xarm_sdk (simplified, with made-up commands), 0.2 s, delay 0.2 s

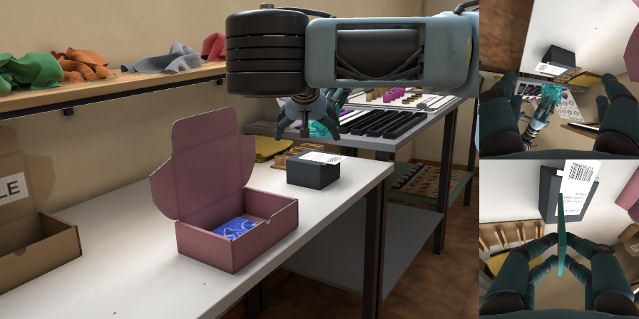R 569 -284 189, 34 43 -83, -20 90 39, 1, tips 19 -7 131, 19 11 131, -19 10 131, -19 -8 130. L 469 -6 206, 32 -63 -71, 89 46 0, 112, tips 18 65 131, 19 -65 131, -19 -64 132, -19 65 131. Base. Camera 10 807 428, 60 -74 -30, -79 -62 -5
right.set_servo_cartesian([568.6, -283.7, 188.7, 155.1, 23.4, -177.9])
right.set_gripper_position(10)
right.move_thumb(18.5, -6.6, 130.5)
right.move_index(18.6, 10.9, 130.7)
right.move_middle(-18.6, 10.0, 130.7)
right.move_ring(-18.6, -7.6, 130.2)
left.set_servo_cartesian([469.4, -5.8, 205.7, -179.8, 44.8, 117.3])
left.set_gripper_position(850)
left.move_thumb(18.1, 65.0, 131.1)
left.move_index(18.6, -64.6, 131.2)
left.move_middle(-18.6, -64.4, 131.5)
left.move_ring(-18.6, 65.1, 131.5)
base.move(0.0, 0.0, 0.0)

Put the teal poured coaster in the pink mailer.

right.set_servo_cartesian([505.3, -150.6, 192.4, 138.3, 20.6, -175.2])
right.set_gripper_position(0)
right.move_thumb(18.5, 6.0, 124.3)
right.move_index(18.6, -9.1, 121.1)
right.move_middle(-18.6, -8.6, 121.5)
right.move_ring(-18.6, 10.2, 120.3)
left.set_servo_cartesian([469.5, -5.8, 205.7, -179.9, 44.8, 117.3])
left.move_thumb(18.2, 65.7, 131.1)
left.move_index(18.6, -64.9, 131.2)
left.move_middle(-18.6, -65.3, 131.6)
left.move_ring(-18.6, 65.4, 131.5)
